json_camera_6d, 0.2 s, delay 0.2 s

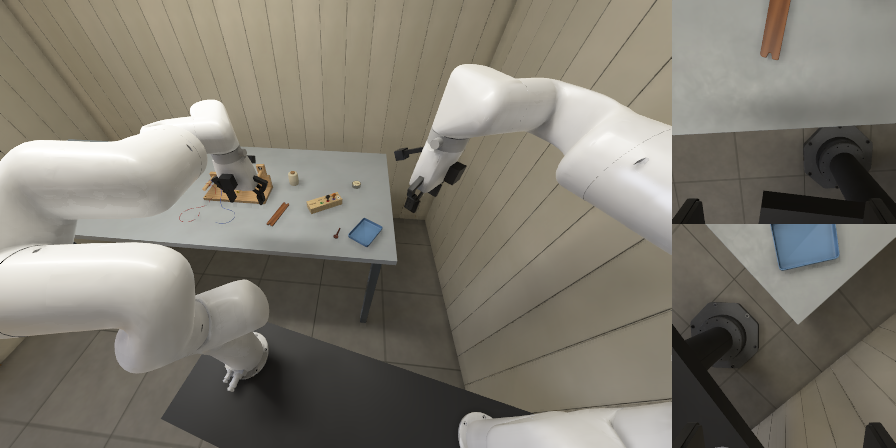R 221 -66 574, -4 67 74, 75 -47 47, 89. L -281 -81 708, 3 66 75, 99 9 -12, 89. Camera 706, 0 -68 -73
{"right": {"position": [0.221, -0.066, 0.574], "rotation": [-0.661, -0.572, 0.485, 0.749, -0.469, 0.468], "gripper": 0.089}, "left": {"position": [-0.281, -0.081, 0.708], "rotation": [0.144, -0.748, 0.648, 0.989, 0.088, -0.119], "gripper": 0.089}}

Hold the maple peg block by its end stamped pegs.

{"right": {"position": [0.213, -0.070, 0.586], "rotation": [-0.570, -0.631, 0.526, 0.820, -0.394, 0.416], "gripper": 0.089}, "left": {"position": [-0.273, -0.087, 0.722], "rotation": [0.203, -0.755, 0.623, 0.977, 0.111, -0.183], "gripper": 0.089}}
